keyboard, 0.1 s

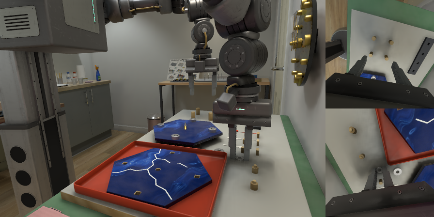R 160 205 414, 0 100 0, -91 0 42, 17. L 143 115 745, 0 100 0, 90 0 -43, 70. Base. Camera 234, -1 22 97, 100 5 0

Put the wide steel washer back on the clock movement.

R> a1 r9 x17
